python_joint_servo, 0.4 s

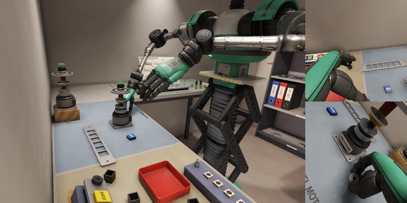R joints 73 62 -115 95 48 -15 35, 454 -262 18, 0 0 -100, 87 50 0, 25, tips 15 26 125, 24 66 125, 7 66 125, -10 43 55, -22 42 51. L joints 68 62 -78 119 -137 54 -87, 506 134 252, 13 -46 -88, -97 -26 0, 96, tips 15 12 123, 21 -106 124, 4 -106 125, -13 -107 122, -28 -104 102. Torso joints 350. Base. Camera 798 660 408, -46 -83 -31, -88 47 5
right.servo_j([1.279, 1.088, -2.011, 1.666, 0.832, -0.260, 0.607])
right.gripper.move(0.025)
right.move_thumb(0.015, 0.026, 0.125)
right.move_index(0.024, 0.066, 0.125)
right.move_middle(0.007, 0.066, 0.125)
right.move_ring(-0.010, 0.043, 0.055)
right.move_little(-0.022, 0.042, 0.051)
left.servo_j([1.194, 1.087, -1.353, 2.082, -2.391, 0.945, -1.526])
left.gripper.move(0.096)
left.move_thumb(0.015, 0.012, 0.123)
left.move_index(0.021, -0.106, 0.124)
left.move_middle(0.004, -0.106, 0.125)
left.move_ring(-0.013, -0.107, 0.122)
left.move_little(-0.028, -0.104, 0.102)
torso.move(0.350)
base.move(0.000, 0.000, 0.000)

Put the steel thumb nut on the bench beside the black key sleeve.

right.servo_j([1.290, 1.098, -2.014, 1.681, 0.838, -0.267, 0.601])
right.gripper.move(0.032)
right.move_thumb(0.016, 0.021, 0.125)
right.move_index(0.024, 0.071, 0.125)
right.move_middle(0.007, 0.071, 0.125)
right.move_ring(-0.010, 0.042, 0.057)
right.move_little(-0.021, 0.041, 0.052)
